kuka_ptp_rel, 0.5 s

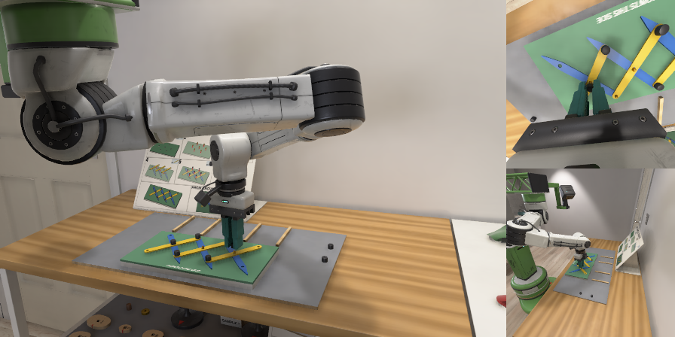R joints 64 93 -111 119 -97 70 -121, 676 -51 62, 0 0 -100, 7 100 0, 13. Torso joints 415. Base. Camera -76 -484 461, 87 43 -25, 44 -90 -4

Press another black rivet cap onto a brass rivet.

PTP_REL {A1 -0.29, A2 -0.82, A3 -0.93, A4 -0.42, A5 -1.09, A6 -0.47, A7 0.24}
GRIP(0.0)
